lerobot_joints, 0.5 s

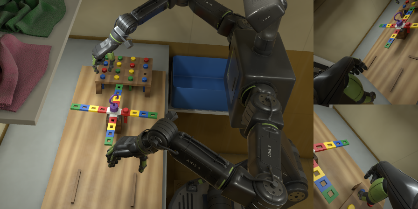R joints 105 44 -111 92 79 -47 36, 587 -187 157, 0 0 -100, 95 33 0, 23, tips 15 21 125, 15 73 126, 7 44 74, -10 40 66, -21 39 59. L joints 96 85 -82 113 93 -66 4, 437 355 231, 0 2 -100, -90 44 1, 66, tips 15 -6 124, 21 -87 125, 4 -87 125, -13 -87 121, -27 -87 110. Torso joints 432. Base. Camera 388 1103 1161, -2 -74 -67, -100 -3 6
{"right_j1.pos": 104.9, "right_j2.pos": 44.2, "right_j3.pos": -111.1, "right_j4.pos": 92.3, "right_j5.pos": 79.4, "right_j6.pos": -47.0, "right_j7.pos": 36.1, "right_grip.pos": 24, "right_thumb_x.pos": 15.0, "right_thumb_y.pos": 20.6, "right_thumb_z.pos": 124.6, "right_index_x.pos": 15.3, "right_index_y.pos": 72.7, "right_index_z.pos": 125.5, "right_middle_x.pos": 6.6, "right_middle_y.pos": 43.9, "right_middle_z.pos": 73.7, "right_ring_x.pos": -9.7, "right_ring_y.pos": 40.1, "right_ring_z.pos": 66.1, "right_little_x.pos": -21.1, "right_little_y.pos": 38.9, "right_little_z.pos": 59.4, "left_j1.pos": 96.5, "left_j2.pos": 84.5, "left_j3.pos": -81.9, "left_j4.pos": 113.4, "left_j5.pos": 93.2, "left_j6.pos": -66.5, "left_j7.pos": 3.8, "left_grip.pos": 69, "left_thumb_x.pos": 14.6, "left_thumb_y.pos": -6.5, "left_thumb_z.pos": 124.0, "left_index_x.pos": 21.4, "left_index_y.pos": -87.2, "left_index_z.pos": 125.2, "left_middle_x.pos": 3.8, "left_middle_y.pos": -87.4, "left_middle_z.pos": 124.9, "left_ring_x.pos": -12.9, "left_ring_y.pos": -86.7, "left_ring_z.pos": 121.5, "left_little_x.pos": -26.9, "left_little_y.pos": -87.0, "left_little_z.pos": 109.8, "t1.pos": 432.4, "forward.pos": 0.0, "left.pos": 0.0, "turn_left.pos": 0.0}

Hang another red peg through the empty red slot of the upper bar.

{"right_j1.pos": 104.8, "right_j2.pos": 49.1, "right_j3.pos": -114.7, "right_j4.pos": 91.8, "right_j5.pos": 70.0, "right_j6.pos": -50.0, "right_j7.pos": 52.6, "right_grip.pos": 23, "right_thumb_x.pos": 15.5, "right_thumb_y.pos": 21.1, "right_thumb_z.pos": 124.9, "right_index_x.pos": 15.3, "right_index_y.pos": 72.2, "right_index_z.pos": 125.6, "right_middle_x.pos": 6.6, "right_middle_y.pos": 43.9, "right_middle_z.pos": 73.6, "right_ring_x.pos": -9.8, "right_ring_y.pos": 40.4, "right_ring_z.pos": 65.5, "right_little_x.pos": -20.8, "right_little_y.pos": 38.9, "right_little_z.pos": 59.4, "left_j1.pos": 96.5, "left_j2.pos": 84.5, "left_j3.pos": -81.8, "left_j4.pos": 113.3, "left_j5.pos": 93.2, "left_j6.pos": -66.6, "left_j7.pos": 3.8, "left_grip.pos": 69, "left_thumb_x.pos": 15.2, "left_thumb_y.pos": -6.0, "left_thumb_z.pos": 124.6, "left_index_x.pos": 21.4, "left_index_y.pos": -87.1, "left_index_z.pos": 125.2, "left_middle_x.pos": 3.8, "left_middle_y.pos": -87.3, "left_middle_z.pos": 125.0, "left_ring_x.pos": -12.9, "left_ring_y.pos": -86.9, "left_ring_z.pos": 121.5, "left_little_x.pos": -27.2, "left_little_y.pos": -89.7, "left_little_z.pos": 108.8, "t1.pos": 431.9, "forward.pos": 0.0, "left.pos": 0.0, "turn_left.pos": 0.0}
